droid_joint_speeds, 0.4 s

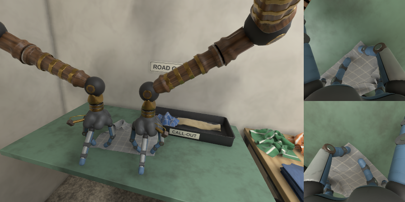R joints 23 80 -130 106 65 -55 -5, 510 -47 19, 0 0 -100, -16 99 0, 38, tips 0 -29 179, 146 0 158, 0 29 179, -146 0 157. L joints 49 72 -128 115 54 -66 -3, 480 177 19, 0 0 -100, -12 99 0, 38, tips 0 29 179, 146 0 157, 0 -29 179, -145 0 159. Torso joints 478. Base. Camera -42 -196 485, 90 22 -36, 26 -96 6

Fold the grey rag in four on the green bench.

[-0.02, -0.02, 0.01, -0.02, 0.00, 0.00, 0.00, 0.80, 0.000, 0.000, 0.000, 0.000, 0.000, 0.000, 0.000, 0.000, 0.000, 0.000, 0.000, 0.000, -0.02, -0.02, 0.00, -0.02, -0.01, 0.00, 0.01, 0.82, 0.000, -0.006, -0.003, -0.003, 0.000, 0.003, 0.000, 0.010, -0.005, 0.000, 0.000, 0.000, 0.000, 0.000, 0.000, 0.000]
